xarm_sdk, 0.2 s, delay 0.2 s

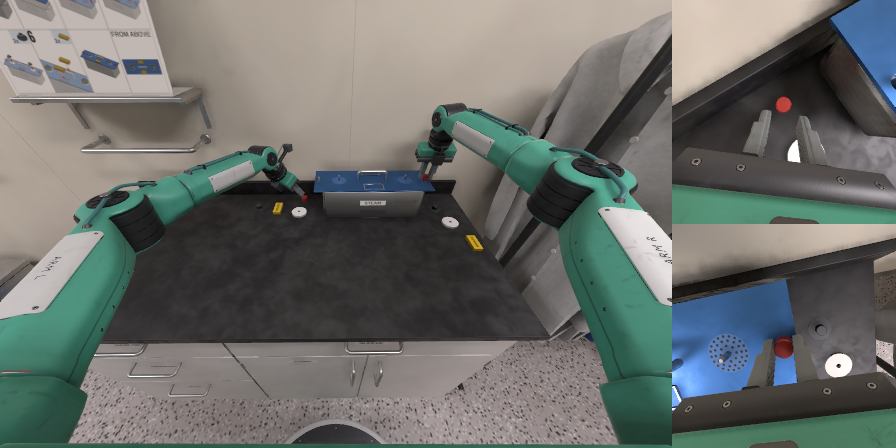R 852 -317 137, 19 0 -98, -1 -100 0, 21. L 866 149 61, 41 -36 -84, -67 -74 -1, 31. Base. Head 0 41. Camera 141 0 536, 75 0 -66, 0 -100 0
right.set_servo_cartesian([851.8, -317.3, 136.8, -179.8, -10.9, -0.4])
right.set_gripper_position(162)
left.set_servo_cartesian([866.2, 149.0, 61.4, -179.5, -33.2, -42.4])
left.set_gripper_position(239)
base.move(0.0, 0.0, 0.0)
head.move(0.1, 41.3)

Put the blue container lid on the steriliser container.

right.set_servo_cartesian([851.9, -317.5, 137.1, -180.3, -10.8, -0.3])
right.set_gripper_position(138)
left.set_servo_cartesian([866.3, 148.8, 61.2, -179.5, -33.2, -42.4])
